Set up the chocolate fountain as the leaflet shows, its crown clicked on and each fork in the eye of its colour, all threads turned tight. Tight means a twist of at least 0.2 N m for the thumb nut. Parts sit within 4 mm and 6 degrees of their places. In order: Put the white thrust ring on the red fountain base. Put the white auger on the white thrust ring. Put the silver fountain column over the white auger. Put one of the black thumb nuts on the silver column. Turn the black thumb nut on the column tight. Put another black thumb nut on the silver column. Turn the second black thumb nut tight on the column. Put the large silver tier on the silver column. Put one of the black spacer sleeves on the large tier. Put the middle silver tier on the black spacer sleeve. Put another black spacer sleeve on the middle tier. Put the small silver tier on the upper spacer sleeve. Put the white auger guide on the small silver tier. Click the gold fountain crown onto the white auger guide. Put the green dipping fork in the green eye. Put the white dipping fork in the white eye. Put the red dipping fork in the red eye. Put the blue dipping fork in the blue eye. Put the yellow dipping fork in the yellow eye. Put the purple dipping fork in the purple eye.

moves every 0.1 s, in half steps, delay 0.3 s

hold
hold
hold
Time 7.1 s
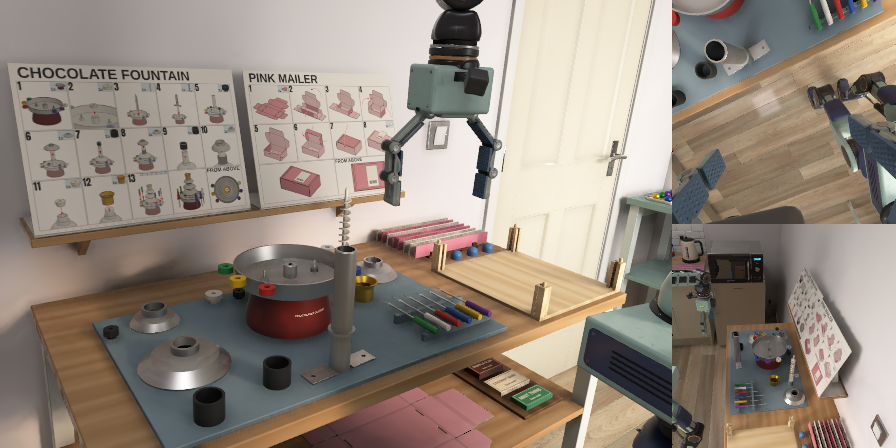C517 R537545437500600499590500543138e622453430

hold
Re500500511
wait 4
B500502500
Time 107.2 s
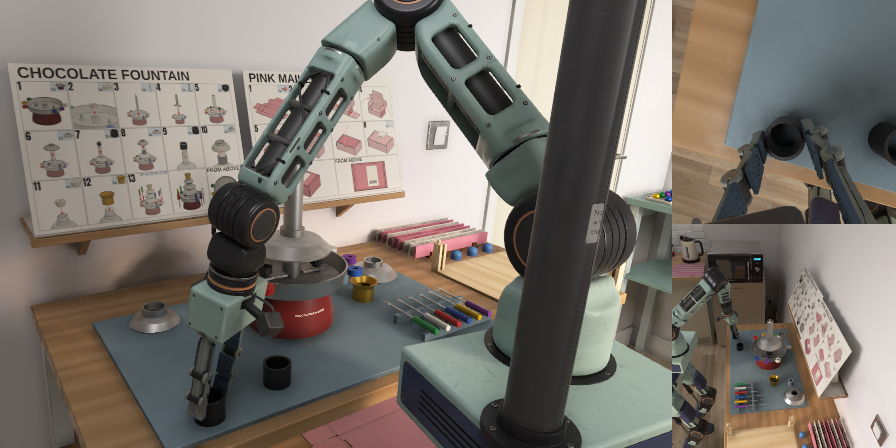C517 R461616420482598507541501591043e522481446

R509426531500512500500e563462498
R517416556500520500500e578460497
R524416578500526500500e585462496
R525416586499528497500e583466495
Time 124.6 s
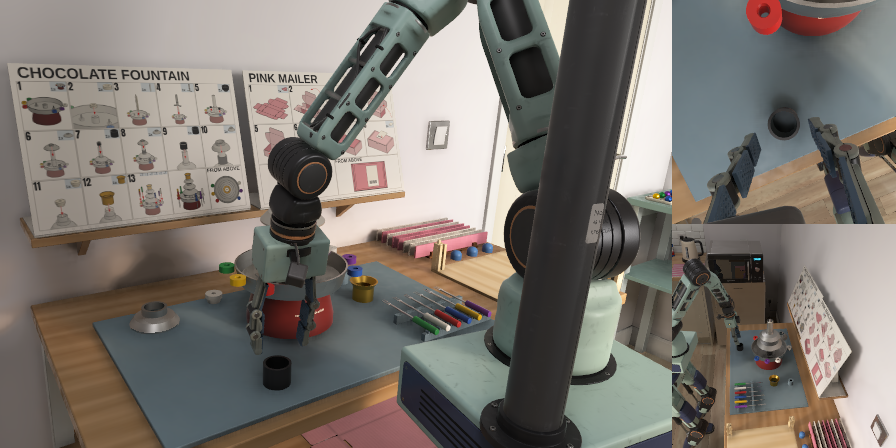C517 R483603441492598517590500543062e543466439

hold
R499514504
R498530506498500499500
R495540507
R495542507
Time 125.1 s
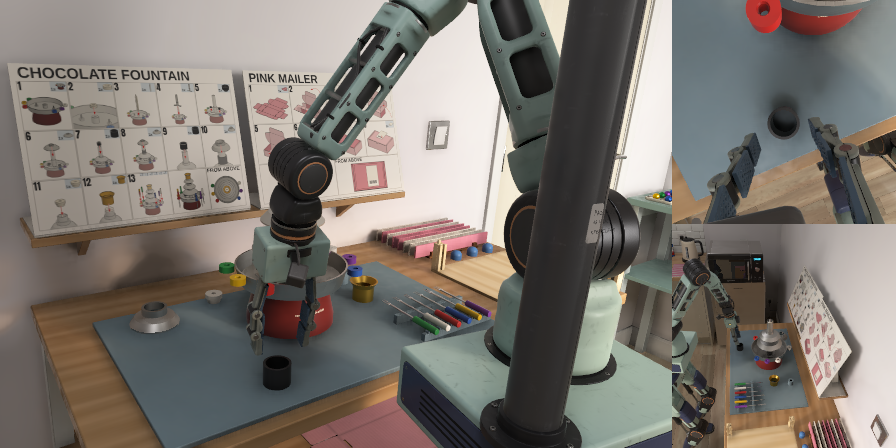C517 R483603441491598517590500544062e543466439

R497538507
R498530506
R499518504
R499510502
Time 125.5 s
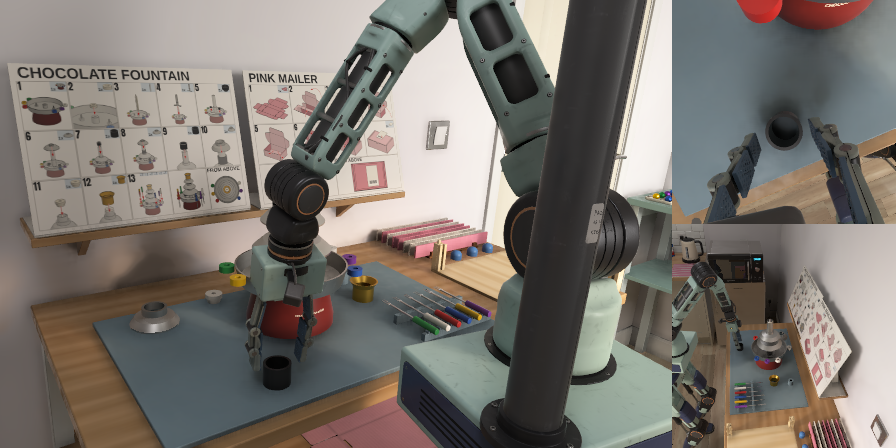C517 R482613442492598516590500544062e536471444

hold
R500502500
hold
R500500500500500500460
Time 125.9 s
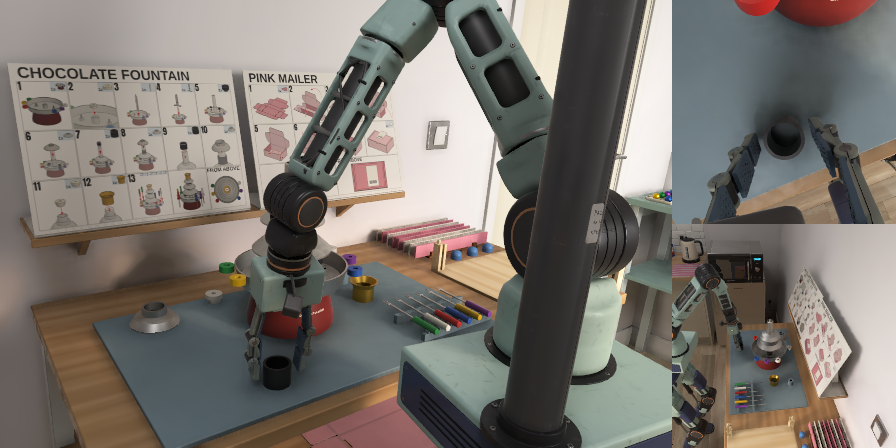C517 R482616443492598516590500544062e534473445

R500500500500500500460
R500500500500500500460
R500500500500500500460
R500500500500500500490
R500500500500500500490
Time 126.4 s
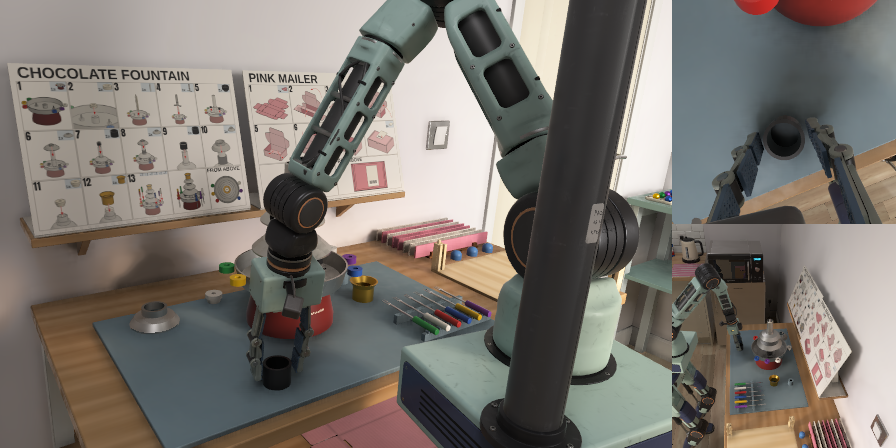C517 R482616443492598516590500544044e534473445

R500500500500500500490
hold
hold
hold
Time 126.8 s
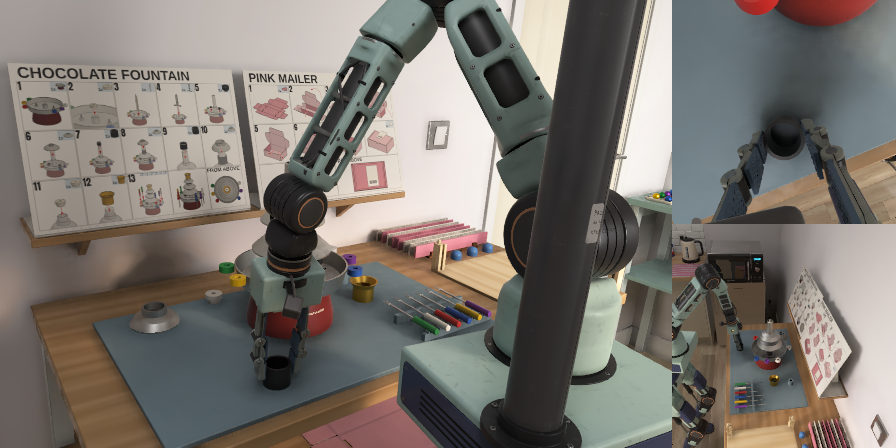C517 R482616443492598516590500544043e534473445

hold
R500484500e515494501
R499464502
R498440510
R494420521500498500500
R490404539500496500500e572470485
R486398553500494500500e572478491
